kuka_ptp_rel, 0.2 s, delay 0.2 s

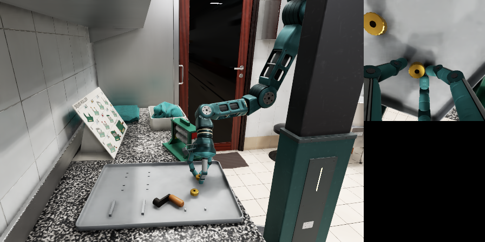R joints -96 16 69 39 -75 90, -26 416 862, 1 12 -99, 100 -6 1, 29, tips 0 -44 153, 10 6 153, -11 6 152. Torso joints 832. Base. Camera -770 631 1358, 93 -18 -33, -19 -98 1

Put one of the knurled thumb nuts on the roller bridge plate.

PTP_REL {A1 0.00, A2 0.02, A3 -0.05, A4 0.00, A5 0.01, A6 -0.01}
GRIP(8.0)
SET_thumb({thumb_x 0.0, thumb_y 4.3, thumb_z -1.5})
